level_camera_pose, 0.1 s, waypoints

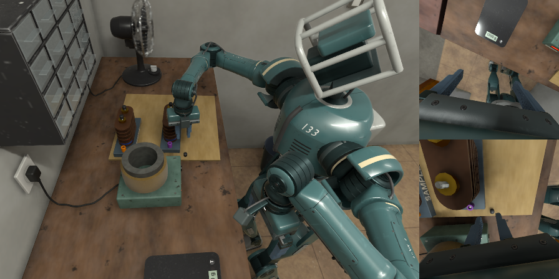R -54 735 721, -1 100 1, 97 1 24, 30. L 158 568 274, 0 100 1, -30 -1 95, 110. Base. Camera 1747, 5 72 69, 100 -6 0
R487684430499600501597501524030 L540642318500600501470499595110 B500500500

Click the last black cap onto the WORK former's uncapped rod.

R488698427499600501596500530030 L540642318500600500470500595110 B501500500
